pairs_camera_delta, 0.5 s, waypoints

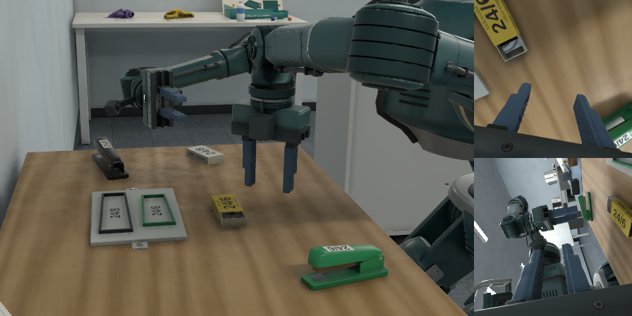R -107 -93 1270, 50 26 -83, -1 96 29, 24. L 50 35 1065, -2 95 31, 90 15 -42, 54. Base. Camera 445, 1 -96 -29

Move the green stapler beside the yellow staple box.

R: position x=+0 y=+0 z=+0 | L: position x=+76 y=+42 z=-124 rotation rx=-1.5 ry=+33.5 rz=+10.5 | base forward=+0 left=+0 turn_left=+0.0
